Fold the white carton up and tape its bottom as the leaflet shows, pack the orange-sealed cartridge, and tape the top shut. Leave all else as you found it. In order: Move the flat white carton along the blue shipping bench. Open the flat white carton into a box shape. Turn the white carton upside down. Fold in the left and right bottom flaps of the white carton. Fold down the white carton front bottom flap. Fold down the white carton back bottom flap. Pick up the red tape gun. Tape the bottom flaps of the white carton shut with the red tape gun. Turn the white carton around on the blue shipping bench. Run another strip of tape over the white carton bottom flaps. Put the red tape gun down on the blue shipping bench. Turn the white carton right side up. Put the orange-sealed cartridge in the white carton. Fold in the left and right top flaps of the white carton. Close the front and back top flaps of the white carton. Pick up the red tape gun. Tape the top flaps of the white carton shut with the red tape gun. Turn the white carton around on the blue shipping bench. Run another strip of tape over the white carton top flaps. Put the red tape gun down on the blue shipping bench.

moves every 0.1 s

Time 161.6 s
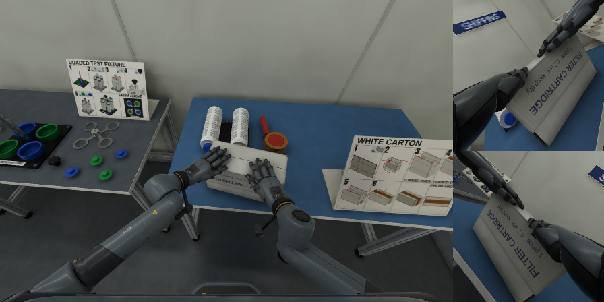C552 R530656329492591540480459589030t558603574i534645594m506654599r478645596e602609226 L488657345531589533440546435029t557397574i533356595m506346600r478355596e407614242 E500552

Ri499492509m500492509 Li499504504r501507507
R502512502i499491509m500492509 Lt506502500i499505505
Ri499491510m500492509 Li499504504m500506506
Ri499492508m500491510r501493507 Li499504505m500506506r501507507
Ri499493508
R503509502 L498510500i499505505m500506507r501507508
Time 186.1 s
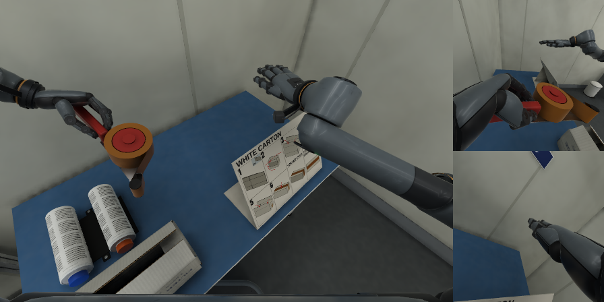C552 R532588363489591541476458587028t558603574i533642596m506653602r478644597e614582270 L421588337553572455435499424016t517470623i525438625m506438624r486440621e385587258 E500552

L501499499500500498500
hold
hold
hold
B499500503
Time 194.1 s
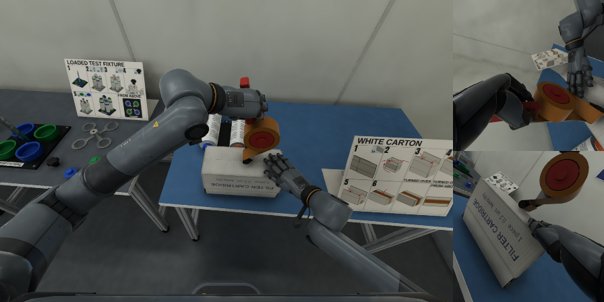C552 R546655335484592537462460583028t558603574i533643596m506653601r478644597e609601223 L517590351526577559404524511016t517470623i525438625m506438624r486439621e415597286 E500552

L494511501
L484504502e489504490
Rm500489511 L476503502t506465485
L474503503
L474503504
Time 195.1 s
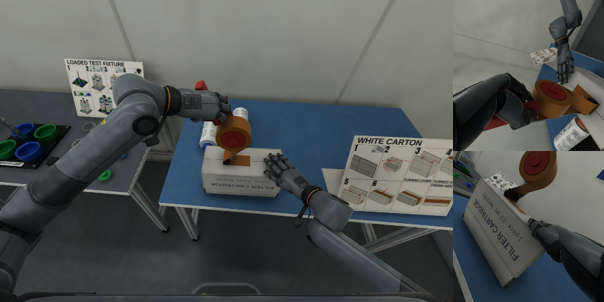C552 R546655335484592537462460583028t558603574i533643597m506653601r478644597e609601223 L493592353527576559404525511016t518471624i525438625m506439624r486441620e399595274 E500552

Rr501495506 L475502504
Rm500489511 L475502504
L475501504
Rr501495505 L474502504
L472503504499500497500
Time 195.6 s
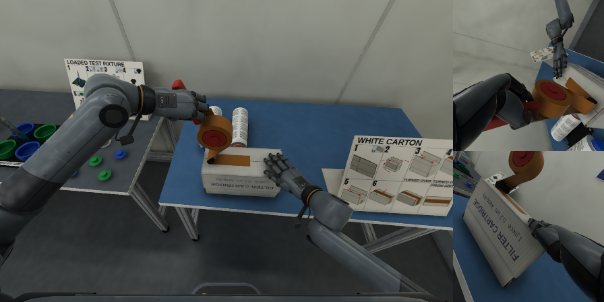C552 R546655335484592537462460583028t558603574i533643597m506653601r478644597e609601223 L478592354527576559404526511016t518471624i525438625m506439624r486441620e392592267 E500552

L469505505499500490500
L467506505499499485500e500515472
L466506505498499483500e506518474
L466507504498500483500
L468507504499500483500
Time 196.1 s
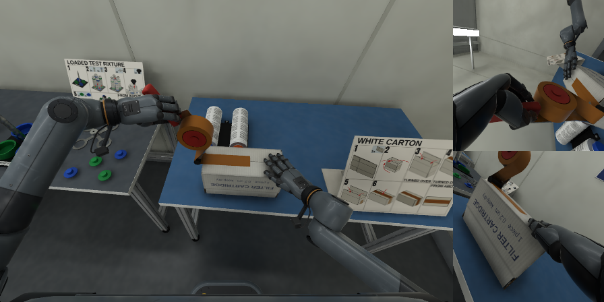C552 R547655335484592537462460583028t558603574i533643597m506653601r478644597e609601223 L461595355548566557415552510016t516471624i525439625m506438625r486438621e392599253 E500552

Rm500488512 L469507504499500482500
Ri499491508 L470510504498500482500
L472514504498500482500
L474517504498500481500
Ri499491509r501496505 L476520504499500481500
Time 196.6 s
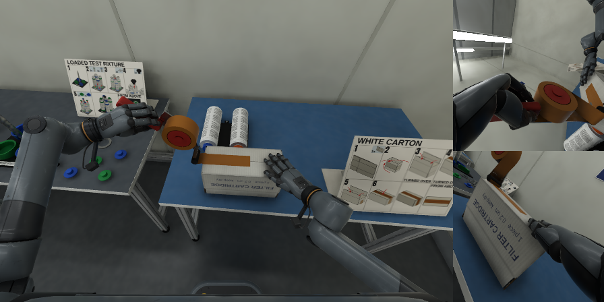C552 R546655335484592537462460583028t558603574i533642596m506653601r478644597e609601223 L445602356568548556438578508016t516471624i525439625m506438625r486438621e401609248 E500552

Ri499490510 L478523503499500481500
L478525503498500481500t506464484i498522490m500510496r500507497
Ri499491509r501497504 L478525503498500481500
L480525503498500482500
L483524503498500484500
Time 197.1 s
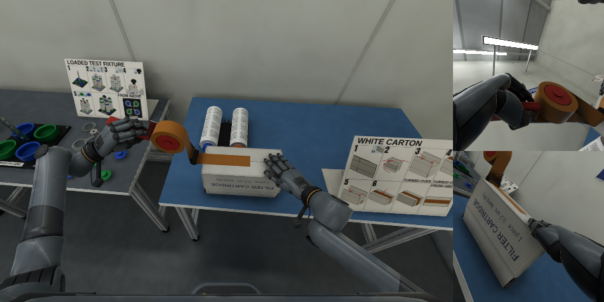C552 R547655335484592537462460583028t558603574i533642597m506653601r478644597e609601223 L433615357580524555468594506016t515471623i525439625m506438625r486437621e410614252 E500552

Rr501496504 L488521502499500487500
L495518502499500492500
L499516502499500496500e501499508
Rr501497503 L501515501499500497500
Rr501496504 L501511501
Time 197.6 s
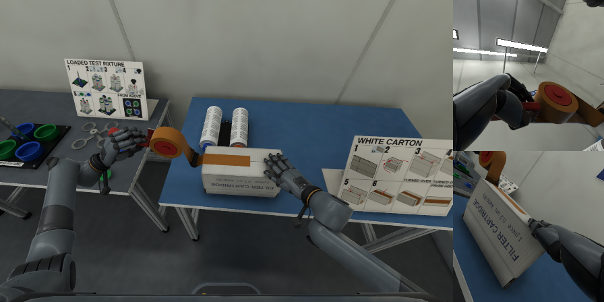C552 R546655335484592537462460583028t558603574i533642596m506653601r478644597e609601223 L430624358582515555479598505016t515471623i525439625m506438625r486437621e413614258 E500552

Ri499491510 L502505501t508464484r500508497
L502501501500500499500
Ri499491509
Ri499492508
Ri499491509 L502500501
L505501500499500498500
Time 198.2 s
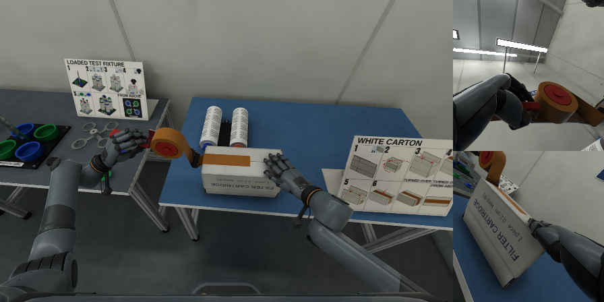C552 R546655335483592537462460583028t558603574i533643597m506653601r478644597e609601223 L431625358582515555479598505016t516471623i525439625m506438625r486437621e413614258 E500552

L507502500499499497500
L508502500499499497500
Rm500487513 L509502501499499497500
L509502501499499497500
Ri499491508 L508503500499499498500
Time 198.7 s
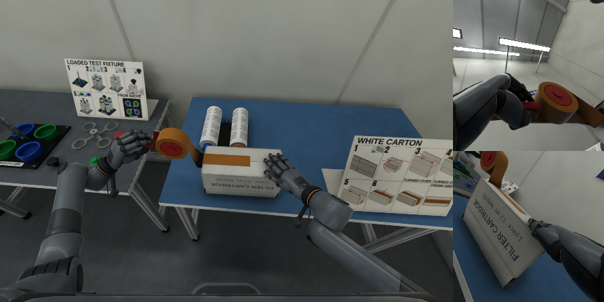C552 R546655335483592537462460583028t558603574i533643597m506653601r478644597e609601223 L434626357582513556482598503016t516471623i525439625m506438625r486437621e416616256 E500552

L508503500499499498500
L508504500499499498500t510464484i498521491m500511495r500508497
L506507501
Rm500487512 L504510501
L503511501
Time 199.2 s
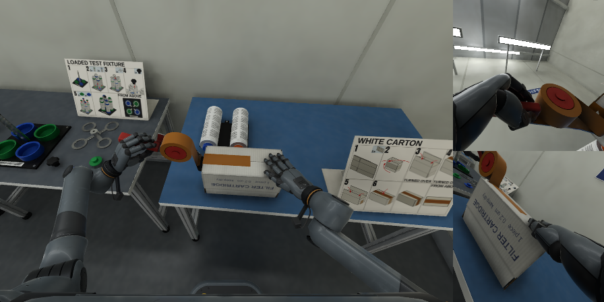C552 R547655335484592537462460583028t558603574i533642597m506653601r478644597e610601223 L437630357581513557483598502016t514471623i525440624m506437625r486435622e418617256 E500552

Ri499492509 L503511501500500499500
L504511501
L507504501500500503500
L512491501500500509500
Rr501497504 L515482501501500514500t512463484i498519491r500510496e490501480
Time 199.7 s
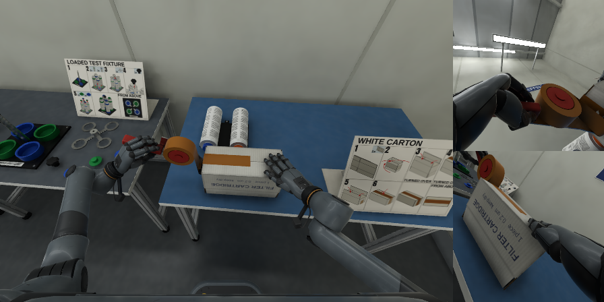C552 R547655335483592537462460583028t558603574i533643597m506653601r478644597e610601223 L439632357579520558474597502016t514471623i525440624m506437625r486435622e418617255 E500552

Ri499492508 L516479500501500515500
L517480499501501514500
Rr501497503 L518481499501500514500
L520484500501500514500
L521485499501500513500
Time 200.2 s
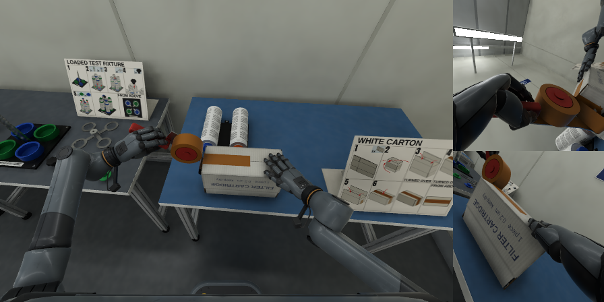C552 R547655335483592537462460583028t558603574i533643597m506653601r478644597e610601223 L448623356570542558446584504016t517471623i525439625m506438625r486437621e411616246 E500552

L521486499501500512500
L522486500501500513500
L524488499501501513500
L526489499501501513500
L514487500501500509500
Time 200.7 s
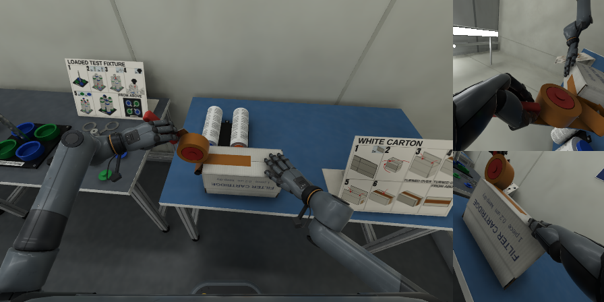C552 R547655335484592537462460583028t558603574i533642597m506653601r478644597e610601223 L458615356555559559424565506016t515471623i525440624m506438625r486436621e404611245 E500552

Rm500487513 L490483502500500503500e487490502
R503513497 L473477505t512463484m500512494r500509496
R502513497i499492508 L466472505
Ri499492508 L470467503t505464484i498522490m500510495r500503499
Rr501496504 L478462502
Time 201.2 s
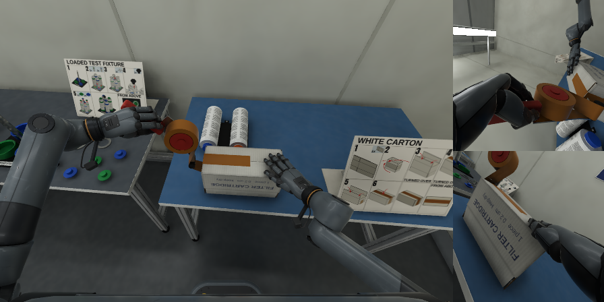C552 R547655334484592537462460583029t558603574i533643596m506653601r478644597e610601223 L446602356553560559422563506015t522471624i525438625m506440624r486442619e397605246 E500552

L484459503
L487457503
Rr501496505 L488457503t503464484i498523490r500503499
L488456502e488483511
L491466502
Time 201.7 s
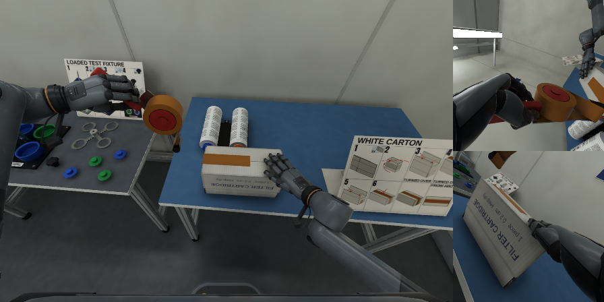C552 R546655334484592537462460583029t558603574i533643596m506654601r478644597e610601223 L437579357553561559422562506015t521471624i525438625m506439624r486441620e391598252 E500552

L497484501
Rm500486513 Lt502465484r500503499
hold
hold
Rm500486513
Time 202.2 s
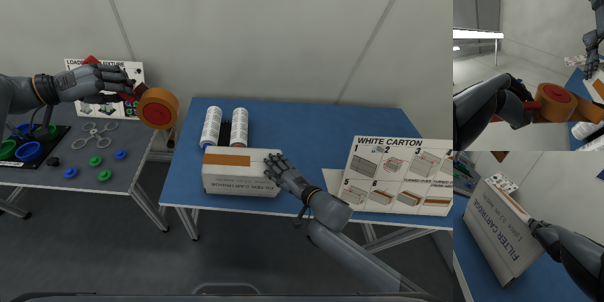C552 R547655335484592537462460583028t558603574i533643596m506653601r478644597e609601223 L436575357553561559422563506016t519471624i525438625m506439624r486439620e390596253 E500552

hold
L501500502
hold
Lt502465485r500504498
hold
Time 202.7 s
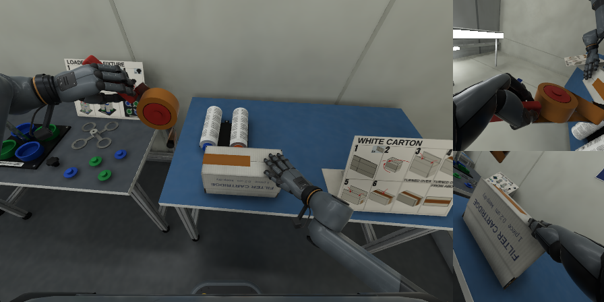C552 R547655335484592537462460583028t558603574i533643596m506653601r478644597e609601223 L436576357553561559422563506016t519471624i525438625m506439624r486439620e390596253 E500552

hold
R502494498m500485514
R500475501492501497500
R494463510490502496500r500499501e528469541
R488459518489504496500i500504496m500499500r500503497e522473553 Li498521491r500505498
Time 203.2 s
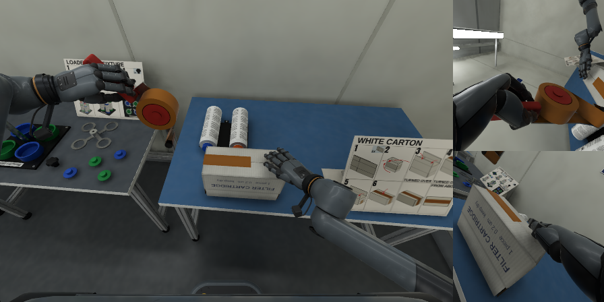C552 R545646335487595530463467587018t558603574i532635604m506639614r479641601e616594230 L436576357553561559422563506016t518471624i525439624m506438624r486438620e389596253 E500552

R483459524487506495500i501507493m500507494r500503496
R480461527486506495500m500511491r500503497
R479461530486506495500m500511490
R480464528486506495500i500501498m500507493
R487476517491504497500i500501499
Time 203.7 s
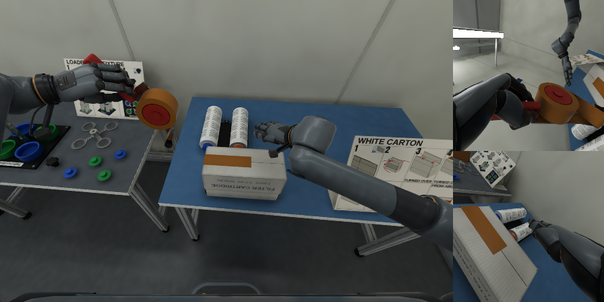C552 R535624350499600504472496596028t558603574i533642597m506652602r478645597e614588264 L436576357553561559422562506016t518471624i525439624m506438624r486437620e390596252 E500552

R495491505r500500499 L500499499
R500498499r500501499
Rr500500499
hold
Rr500499501
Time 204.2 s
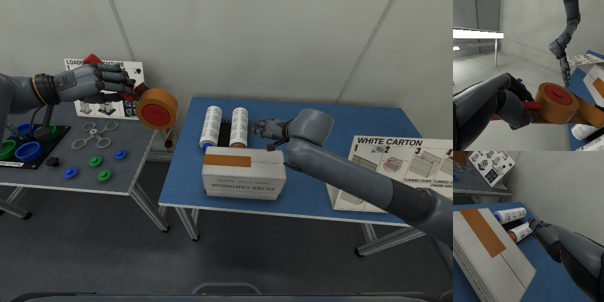C552 R534623350499600503472497596028t558603574i533643596m506653602r478644597e612588268 L436575357553561559422562506016t517471624i525439624m506438624r486437620e389596253 E500552

hold
R500500500
R500500500
hold
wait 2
Rt504498501i500499501
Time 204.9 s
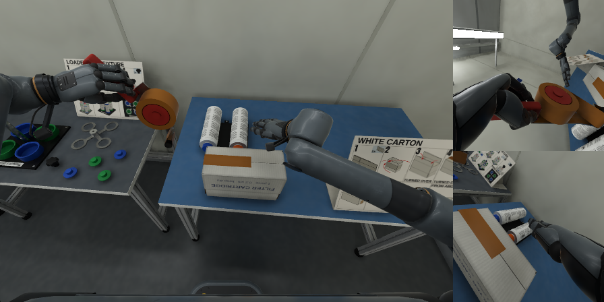C552 R534623351499600503472497596028t558603574i533643596m506653602r478644597e612588268 L436576357553561559422563506016t517471624i525439624m506438624r486437620e389596253 E500552

Rt523478511i500496503m500499500r500499501 Lt503465485r500504499
Rt527441530i499493506m500490505
Rt501405540i499490507m500485505r501492505
Rt452387528i499492506m500485503r501492504
Rt436413509i499494504m500488501r501490504 Lm500512494r500506498
